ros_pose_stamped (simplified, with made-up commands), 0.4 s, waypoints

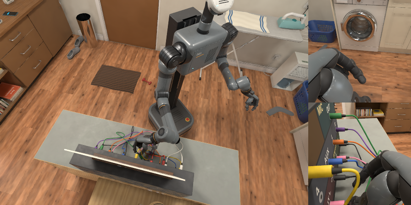R 347 -585 103, 29 -48 -82, -92 -39 -9, 6, tips 17 31 124, 25 62 125, 6 44 75, -13 40 66. L 482 239 87, 48 -30 -83, -35 -93 14, 12, tips 17 -27 123, 25 -66 125, 6 -44 75, -13 -40 67. Base. Camera 594 -684 1076, -43 31 -85, 52 85 5
right_pose: {position: {x: 0.3470, y: -0.5851, z: 0.1031}, orientation: {x: 0.789, y: -0.538, z: 0.269, w: 0.124}}
right_gripper: {position: 0.0057}
right_thumb: {thumb_x: 0.0171, thumb_y: 0.0307, thumb_z: 0.1237}
right_index: {index_x: 0.0248, index_y: 0.0620, index_z: 0.1253}
right_middle: {middle_x: 0.0056, middle_y: 0.0438, middle_z: 0.0750}
right_ring: {ring_x: -0.0131, ring_y: 0.0399, ring_z: 0.0663}
left_pose: {position: {x: 0.4820, y: 0.2393, z: 0.0867}, orientation: {x: 0.943, y: -0.150, z: 0.271, w: 0.118}}
left_gripper: {position: 0.0118}
left_thumb: {thumb_x: 0.0172, thumb_y: -0.0266, thumb_z: 0.1232}
left_index: {index_x: 0.0252, index_y: -0.0661, index_z: 0.1246}
left_middle: {middle_x: 0.0056, middle_y: -0.0438, middle_z: 0.0746}
left_ring: {ring_x: -0.0131, ring_y: -0.0402, ring_z: 0.0668}
base: {forward: 0.0000, left: 0.0000, turn_left: 0.000}

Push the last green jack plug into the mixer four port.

right_pose: {position: {x: 0.2986, y: -0.5666, z: 0.1165}, orientation: {x: 0.817, y: -0.498, z: 0.270, w: 0.109}}
right_gripper: {position: 0.0059}
right_thumb: {thumb_x: 0.0170, thumb_y: 0.0309, thumb_z: 0.1236}
right_index: {index_x: 0.0247, index_y: 0.0626, index_z: 0.1255}
right_middle: {middle_x: 0.0056, middle_y: 0.0439, middle_z: 0.0751}
right_ring: {ring_x: -0.0133, ring_y: 0.0404, ring_z: 0.0658}
left_pose: {position: {x: 0.4820, y: 0.2393, z: 0.0866}, orientation: {x: 0.943, y: -0.150, z: 0.271, w: 0.118}}
left_thumb: {thumb_x: 0.0167, thumb_y: -0.0260, thumb_z: 0.1231}
left_index: {index_x: 0.0253, index_y: -0.0660, index_z: 0.1246}
left_middle: {middle_x: 0.0056, middle_y: -0.0437, middle_z: 0.0739}
left_ring: {ring_x: -0.0133, ring_y: -0.0398, ring_z: 0.0666}
